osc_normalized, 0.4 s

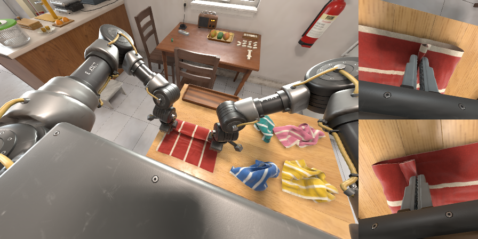R 402 -59 889, 17 0 -99, -99 -1 -17, 2. L 401 191 888, 18 0 -98, 98 0 18, 7. Base. Camera 115 26 1495, 50 20 -84, 37 -93 0

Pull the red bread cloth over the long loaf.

[-0.040, 0.003, -0.082, -0.005, 0.109, -0.001, 1.00, -0.037, -0.001, -0.081, 0.003, 0.109, -0.002, 0.93, 0.000, 0.000, 0.000]
